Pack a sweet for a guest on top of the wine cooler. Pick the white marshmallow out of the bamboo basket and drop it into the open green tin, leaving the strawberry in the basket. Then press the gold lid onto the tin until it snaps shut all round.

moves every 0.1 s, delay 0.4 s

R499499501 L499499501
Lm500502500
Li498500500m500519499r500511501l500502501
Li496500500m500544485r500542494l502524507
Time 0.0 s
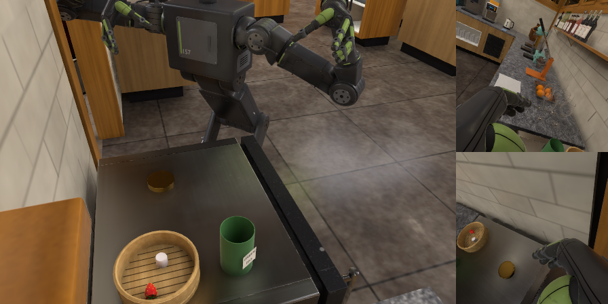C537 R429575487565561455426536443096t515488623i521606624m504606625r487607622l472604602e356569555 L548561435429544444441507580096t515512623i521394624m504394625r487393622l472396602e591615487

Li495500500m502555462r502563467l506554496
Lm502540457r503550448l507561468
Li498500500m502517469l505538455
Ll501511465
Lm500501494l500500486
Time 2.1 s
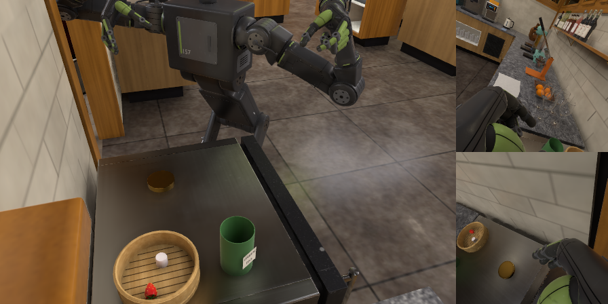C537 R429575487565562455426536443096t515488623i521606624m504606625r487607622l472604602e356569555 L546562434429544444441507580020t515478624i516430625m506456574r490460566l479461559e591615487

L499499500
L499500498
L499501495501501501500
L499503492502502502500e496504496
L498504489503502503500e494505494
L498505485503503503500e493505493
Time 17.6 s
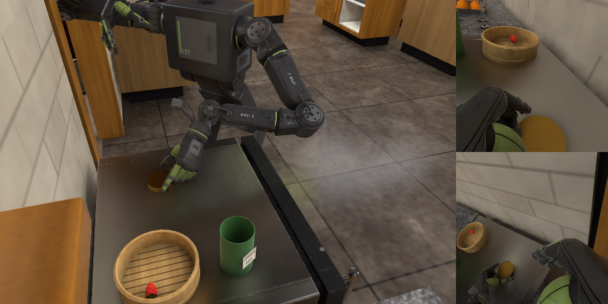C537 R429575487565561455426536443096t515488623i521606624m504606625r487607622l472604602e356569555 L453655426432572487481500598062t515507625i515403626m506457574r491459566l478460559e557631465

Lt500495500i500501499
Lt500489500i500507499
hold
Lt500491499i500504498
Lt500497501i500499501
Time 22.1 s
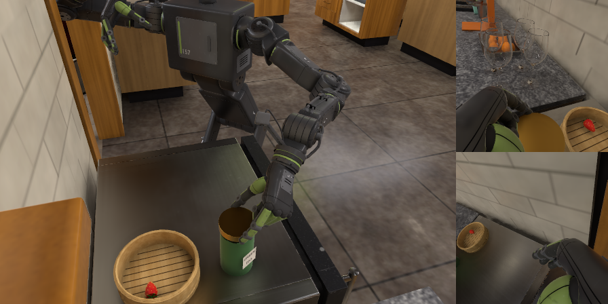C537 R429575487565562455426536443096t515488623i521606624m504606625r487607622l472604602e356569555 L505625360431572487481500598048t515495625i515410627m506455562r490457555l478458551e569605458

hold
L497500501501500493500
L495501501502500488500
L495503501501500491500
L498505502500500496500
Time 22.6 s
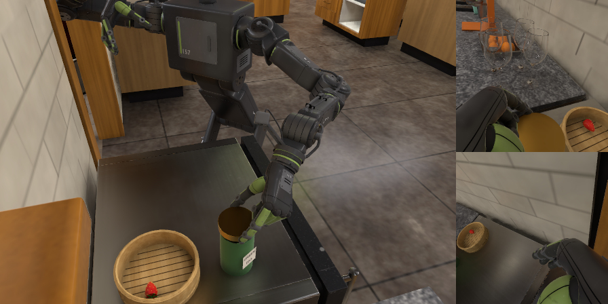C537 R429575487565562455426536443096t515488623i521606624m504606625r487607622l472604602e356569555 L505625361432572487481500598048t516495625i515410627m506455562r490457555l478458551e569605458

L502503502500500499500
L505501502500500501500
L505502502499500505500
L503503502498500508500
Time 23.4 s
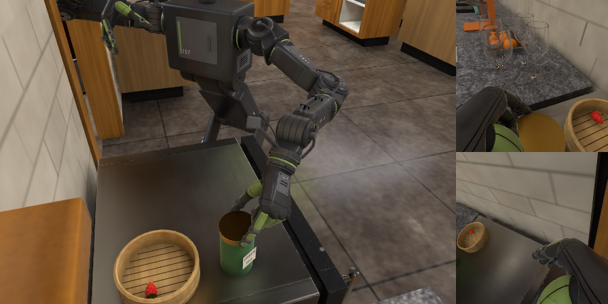C537 R429575487565562455426536443096t515488623i521606624m504606625r487607622l472604602e356569555 L506629361436576487481500598048t516495625i515410627m506455562r490457555l478458551e568605458

hold
L499502501
L499506501
L500508502
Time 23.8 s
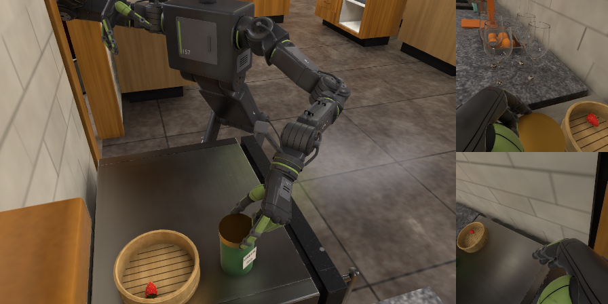C537 R429575487565562455426536443096t515488623i521606624m504606625r487607622l472604602e356569555 L505630361432572487481500598048t516495625i515410627m506455562r490457555l478458551e569606459

L500511502
L499513501t499468496i501532497
L499515501
hold
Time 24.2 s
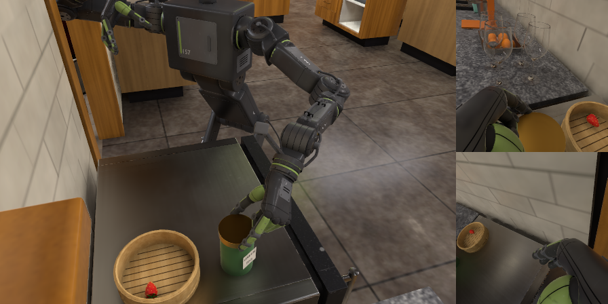C537 R429575487565561455426536443096t515488623i521606624m504606625r487607622l472604602e356569555 L505631361431571486481501598048t517495625i516410627m506455562r490457555l478458551e569607459

hold
L498514501
Lt499467496i501531497
L498512501t499475498i500523499
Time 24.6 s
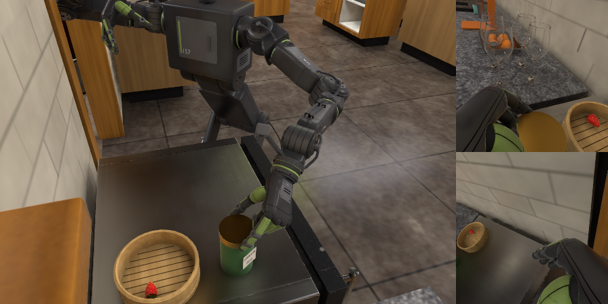C537 R429575488565561455426536443096t515488623i521606624m504606625r487607622l472604602e356569555 L506632361431571485481502598048t518495625i517410627m506455562r490457555l478458551e569607459

L498505501t500492500i500508500
L498498501t499501500i499499500
L498497501t500503500i500498501
Lt500505500i500496500
Lt498511499i499491498m500501505r500502504l500501504
Lt497510499i498491497m500502507r500501503l500501503
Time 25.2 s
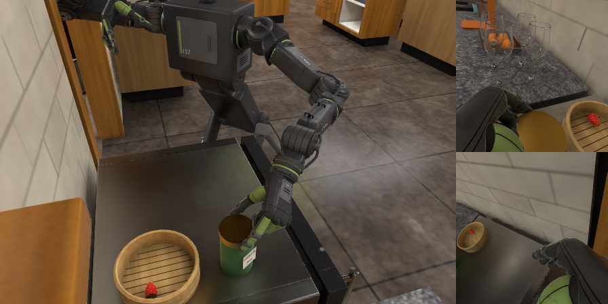C537 R429575487565562455426536443096t515488623i521606624m504606625r487607622l472604602e356569555 L505632361432572486481501598050t518496625i517409626m506455562r490457555l478458551e569607459

Lt498505500i499489497m500501508r500502506l501502505
Li499496499m500500506r500501503l500500503
Lt499499501i500499500m500500504l500499503
Lm500500503r500500502l500500503
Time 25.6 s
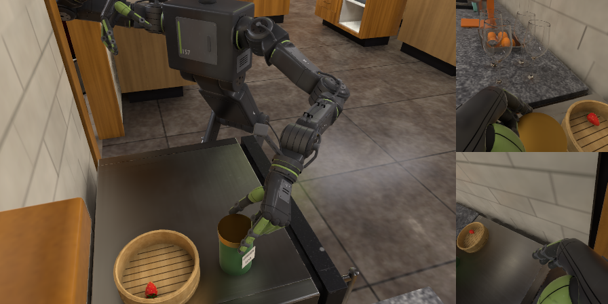C537 R429575487565562455426536443096t515488623i521606624m504606625r487607622l472604602e356569555 L505632361432572487481500598063t517507624i516403626m506456567r490458558l478459553e569607459

L500498502l500500502
Lr500500502
Lr500500502l501501501
L500498501
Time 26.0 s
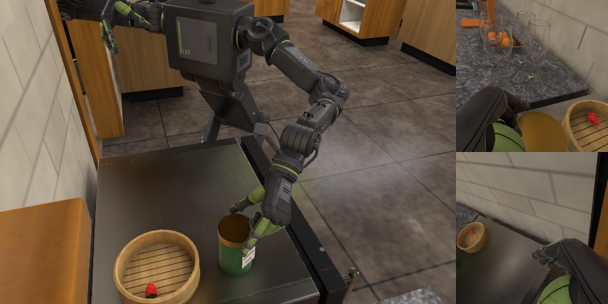C537 R429575487565562455426536443096t515488623i521606624m504606625r487607622l472604602e356569555 L505632361432572487481500598065t515508624i515399625m506457573r490459562l478459557e569607459

L501493502r500500502
L503484503
L505474507499501501500r500501501
L505468515498502503500
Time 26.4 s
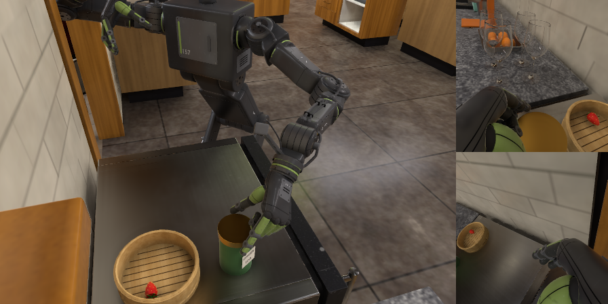C537 R429575487565562455426536443096t515488623i521606624m504606625r487607622l472604602e356569555 L505631361432572487481500598064t515507625i515400625m506457574r490459564l479461559e569607459

L505467524496502505500
L504468532494503507500
L503469535494504508500
L502471535494505508500
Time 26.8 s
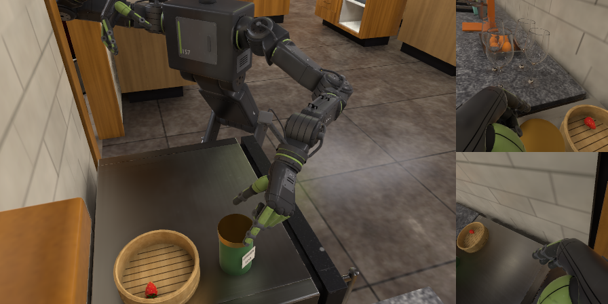C537 R429575487565562455426536443096t515488623i521606624m504606625r487607622l472604602e356569555 L507622364430570487482501598064t515507624i515400625m506457574r490460566l479461559e573604461

L500476529495504507500
L500482521497503505500
L500488513498502503500
hold
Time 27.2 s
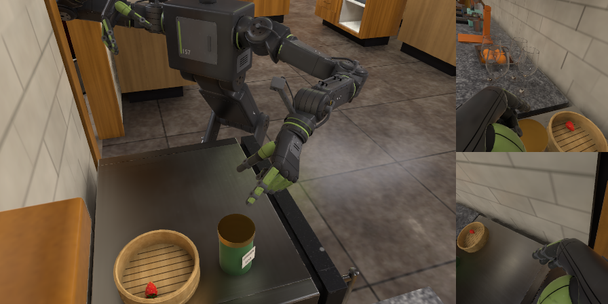C537 R429575487565562455426536443096t515488623i521606624m504606625r487607622l472604602e356569555 L508610376424563484486508599064t515507624i515400626m506457574r490460566l479461559e583598468

hold
hold
hold
hold
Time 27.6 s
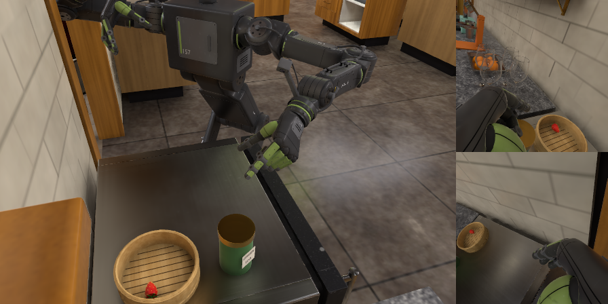C537 R429575487565562455426536443096t515488623i521606624m504606625r487607622l472604602e356569555 L508604383419557484489512599064t515507624i515400626m506457574r490460566l479461559e590591475

hold
hold
hold
hold
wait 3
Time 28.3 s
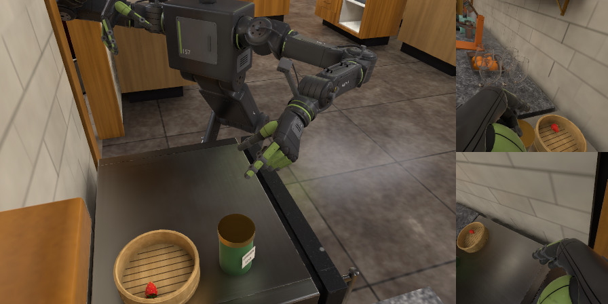C537 R429575487565562455426536443096t515488623i521606624m504606625r487607622l472604602e356569555 L508604383419557484489512599064t515507624i515400626m506457574r490460566l479461559e590591475

hold
hold
hold
hold
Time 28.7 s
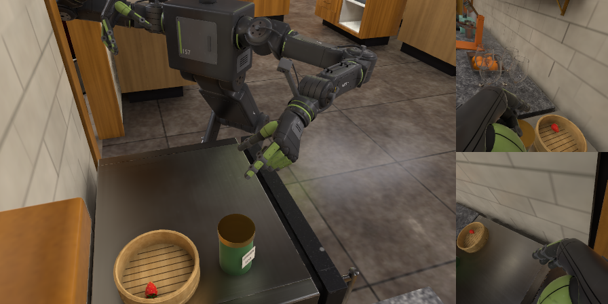C537 R429575487565562455426536443096t515488623i521606624m504606625r487607622l472604602e356569555 L508604383419557484489512599064t515507624i515400626m506457574r490460566l479461559e590591475

hold
hold
hold
hold
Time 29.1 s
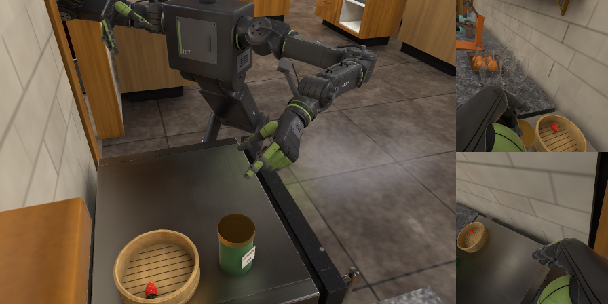C537 R429575487565562455426536443096t515488623i521606624m504606625r487607622l472604602e356569555 L508604383419557484489512599064t515507624i515400626m506457574r490460566l479461559e590591475

done
